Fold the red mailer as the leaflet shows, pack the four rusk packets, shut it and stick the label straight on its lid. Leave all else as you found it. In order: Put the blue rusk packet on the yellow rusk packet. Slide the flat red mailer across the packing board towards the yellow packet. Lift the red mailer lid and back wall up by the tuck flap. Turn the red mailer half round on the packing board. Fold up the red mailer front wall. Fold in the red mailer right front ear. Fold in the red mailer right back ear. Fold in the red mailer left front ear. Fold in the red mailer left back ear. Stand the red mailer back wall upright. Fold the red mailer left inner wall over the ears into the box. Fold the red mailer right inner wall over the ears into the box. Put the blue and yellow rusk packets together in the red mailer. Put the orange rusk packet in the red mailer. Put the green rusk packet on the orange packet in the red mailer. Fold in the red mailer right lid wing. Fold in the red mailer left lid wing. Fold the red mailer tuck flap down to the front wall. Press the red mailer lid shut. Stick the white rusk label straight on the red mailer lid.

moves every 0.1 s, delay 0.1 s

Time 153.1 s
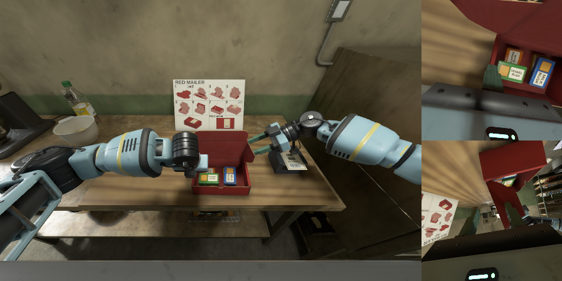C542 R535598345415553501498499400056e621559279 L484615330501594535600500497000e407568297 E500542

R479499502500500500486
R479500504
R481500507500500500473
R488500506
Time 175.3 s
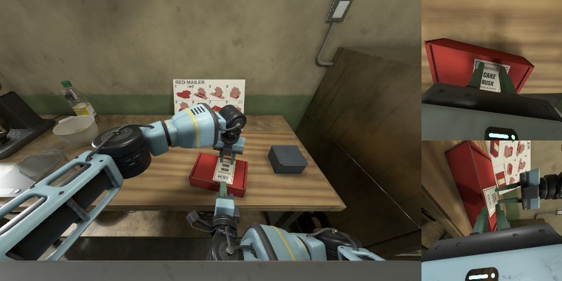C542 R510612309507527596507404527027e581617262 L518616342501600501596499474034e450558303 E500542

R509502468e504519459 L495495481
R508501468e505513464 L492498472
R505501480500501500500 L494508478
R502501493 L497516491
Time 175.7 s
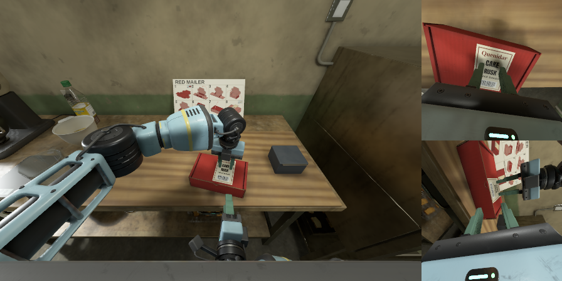C542 R513613298507526596507404526041e583623249 L515616334501600501596500474034e443559304 E500542

L500514499
L500511499
L499502498
L498494494
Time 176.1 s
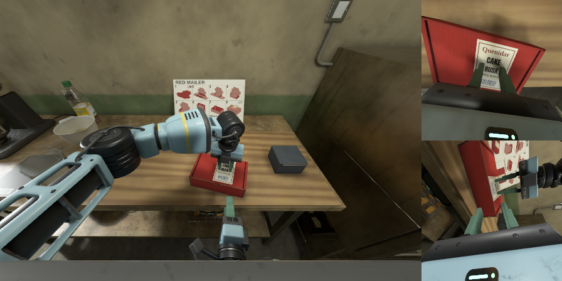C542 R513613297507527596507404526041e582623248 L515616333501600501596499474034e442559304 E500542

L495494482
L493497472
L494509478
L497516491
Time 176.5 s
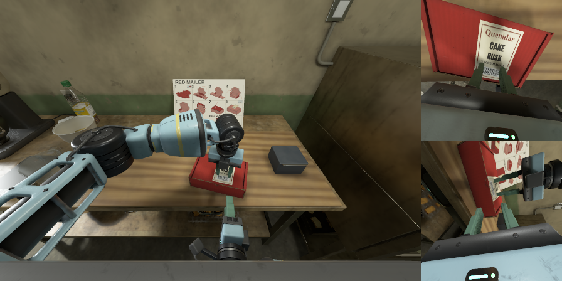C542 R513613298507526596507404526041e582623249 L513616325501600501596500474034e437560304 E500542

L500513498
L500508499
L498494500
L493477501
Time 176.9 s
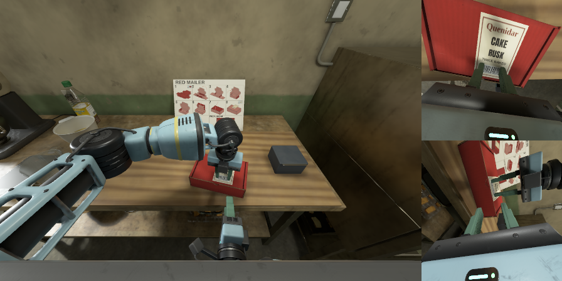C542 R513613297507527596507404526041e582623248 L512616324501600500596500474034e437560304 E500542

L484464503
L475465503
L469470503
L468471503
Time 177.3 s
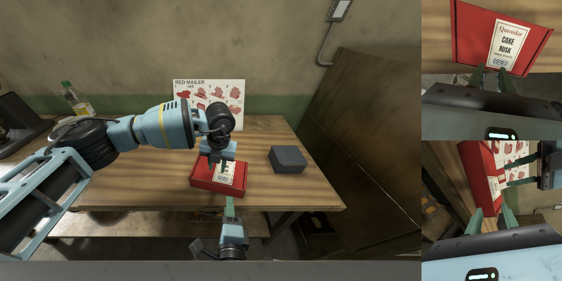C542 R513613297507526596507404526041e582623248 L503602325501600500596500474034e427552304 E500542

L467472502
L466472502
L466472503
L467472503
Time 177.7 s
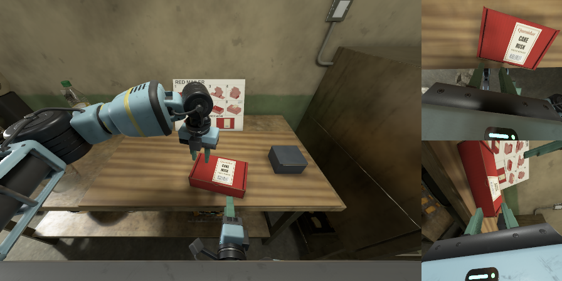C542 R513613297507526596507404526041e582623248 L488589326501600501596500474034e415546302 E500542

L469474502
L473478502e478480491
L482485501e485482493
L491491501e492490496
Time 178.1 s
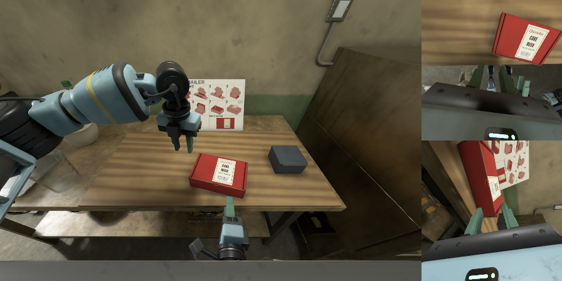C542 R513613298507526596507404526041e582623249 L477580327501600501596500473034e406539299 E500542

L496498500
hold
hold
hold
hold
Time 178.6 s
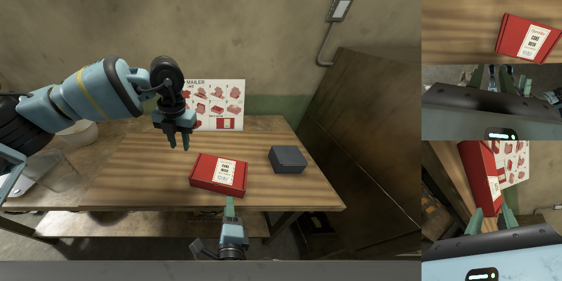C542 R513613298507526596507404526041e582623248 L476579327500600500596500474034e405539298 E500542

Re501496509
Re502492518
Re502491521
hold
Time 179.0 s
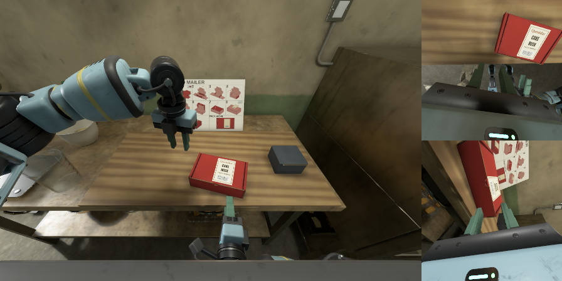C542 R513613298507526596507404526041e583620254 L476579327500600500596500474034e405539298 E500542

hold
R500500500
hold
hold
hold
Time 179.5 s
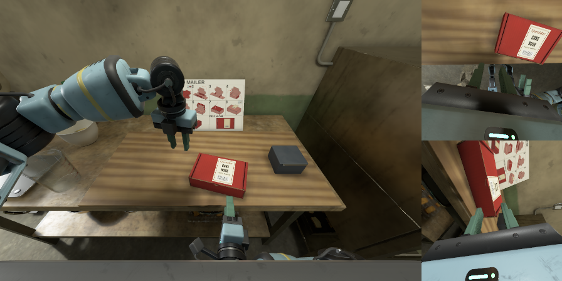C542 R513613298507526596507404526041e583620255 L476579327500600500596500474034e405539298 E500542

B492497500
B478492499
L501499497 B466488499
B462486499
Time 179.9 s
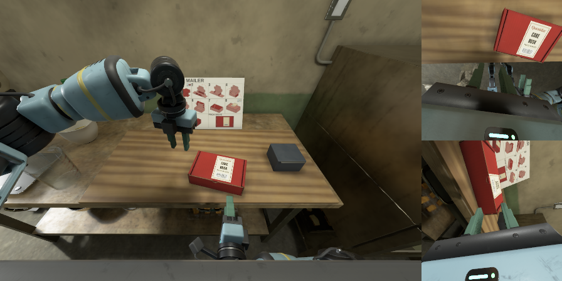C542 R513613297508527596507404526041e583620254 L476579327500600500596500474034e405539297 E500542

B469489499
B485494499
hold
hold
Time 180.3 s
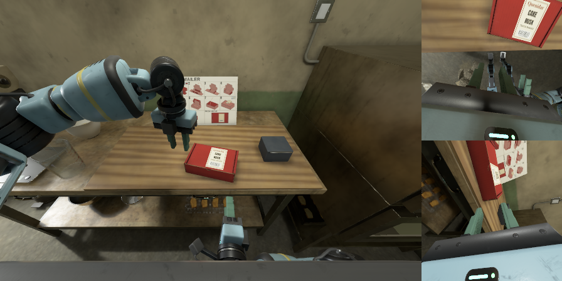C542 R513613298507526596507404526041e582620256 L476579327500600501596500474034e405539299 E500542

hold
hold
hold
hold
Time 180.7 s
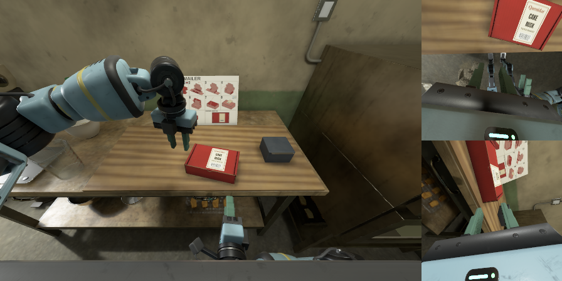C542 R513613298507526596507404526041e582620256 L476579327500600500596500474034e405539299 E500542

hold
hold
hold
hold
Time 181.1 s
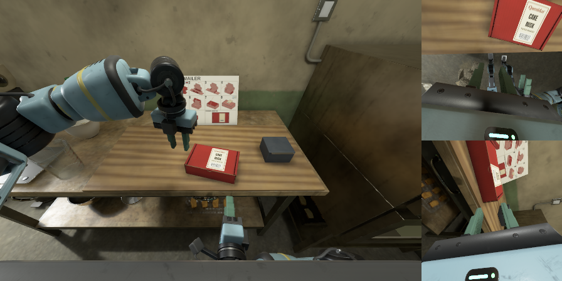C542 R513613298507526596507404526041e583620255 L476579327500600500596500474034e405539298 E500542

hold
hold
hold
hold
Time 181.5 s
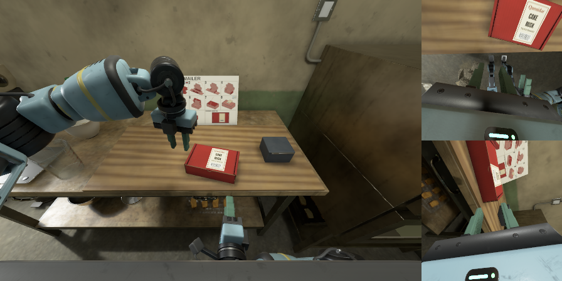C542 R513613298507526596507404526041e583620255 L476579327500600500596500474034e405539298 E500542

hold
hold
hold
hold
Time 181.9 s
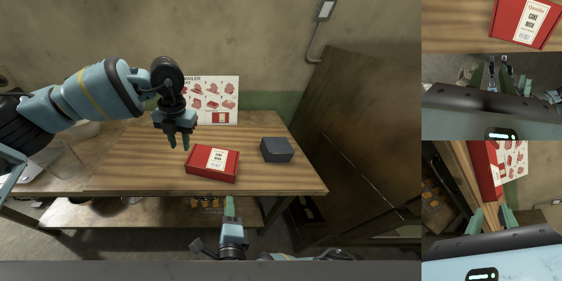C542 R513613298507526596507404526041e583620255 L476579327500600500596500474034e405539298 E500542

hold
hold
hold
hold
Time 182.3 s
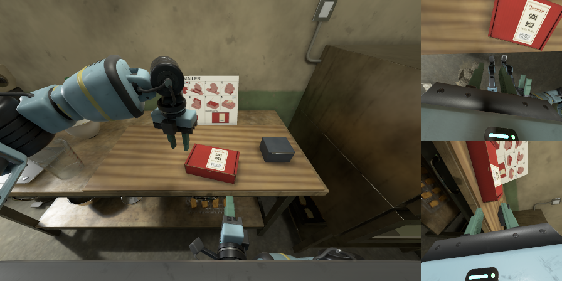C542 R513613298507526596507404526041e583620255 L476579327500600500596500474034e405539298 E500542

done
